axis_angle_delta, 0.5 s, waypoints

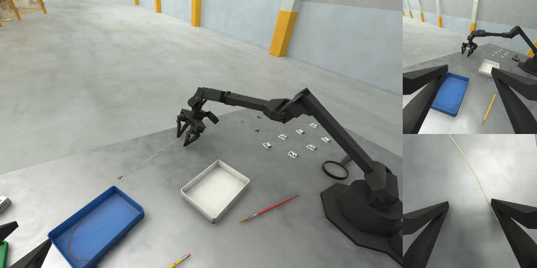R 589 -151 14, -3 43 -90, 100 -5 -6, 64. L 242 242 232, 61 -77 -20, -77 -63 8, 66. Camera 28 114 511, 68 -42 -60, -50 -87 5

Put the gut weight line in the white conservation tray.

right position: 0.1 -0.1 -0.1; rotation: -0.55 -0.80 -0.25 1.7; gripper: 5.5
left position: 0.0 0.0 0.0; rotation: 0.74 -0.16 -0.66 0.1
